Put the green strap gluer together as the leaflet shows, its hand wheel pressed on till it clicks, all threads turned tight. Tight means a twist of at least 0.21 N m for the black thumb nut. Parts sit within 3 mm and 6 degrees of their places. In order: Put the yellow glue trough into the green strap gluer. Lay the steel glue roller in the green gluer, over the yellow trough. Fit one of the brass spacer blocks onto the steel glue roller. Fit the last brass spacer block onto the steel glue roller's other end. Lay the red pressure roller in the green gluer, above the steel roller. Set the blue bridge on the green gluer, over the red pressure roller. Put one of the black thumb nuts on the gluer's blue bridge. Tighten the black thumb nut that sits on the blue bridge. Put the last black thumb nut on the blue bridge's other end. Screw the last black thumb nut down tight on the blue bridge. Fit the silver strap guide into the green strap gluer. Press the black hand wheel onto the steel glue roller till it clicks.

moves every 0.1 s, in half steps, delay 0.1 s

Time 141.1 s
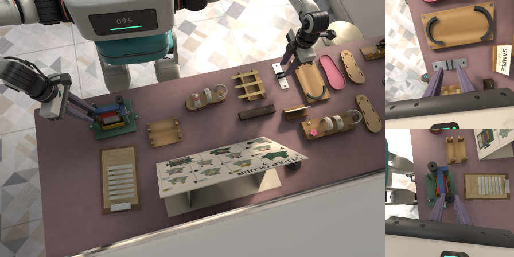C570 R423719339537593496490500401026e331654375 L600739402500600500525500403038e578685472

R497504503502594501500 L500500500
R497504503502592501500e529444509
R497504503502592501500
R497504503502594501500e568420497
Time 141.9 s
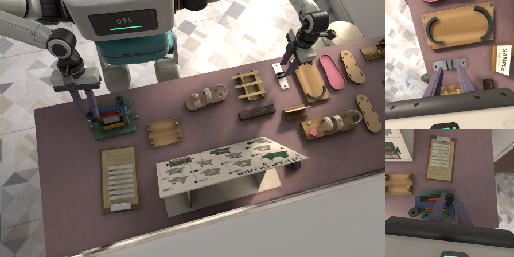C570 R423719339497592462400501510026e356628374 L600739402500600500525500403038e578685472

R498504501502608499500
R496506501500608500500
R496506501500608500500e587484489
R496506501500608500500
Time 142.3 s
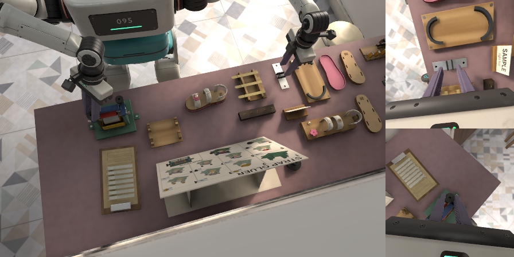C570 R423719339473593474431500572026e373624371 L600739402500600500525500403038e578686472

R495506503500608500500
R495506503498596499500
R495506503498558499500
hold
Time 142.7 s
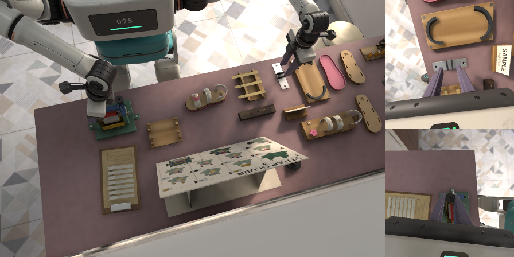C570 R423719339463593498497500600026e386624368 L600739401500600500525500403038e578685472

hold
R495504503499500502510
R495504503500496500509
R495506503500484500500
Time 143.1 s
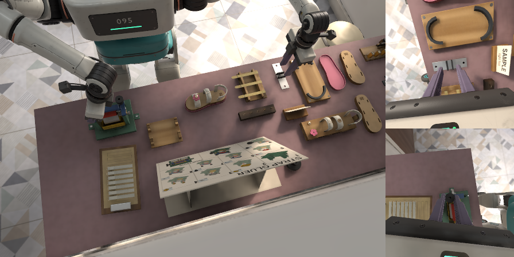C570 R423719339463593499499501600026e386624368 L600739402500600500525500403038e578685472

R494506505501448498500
R494506506504412495500
R498498506504396493500
R498498506504394495500
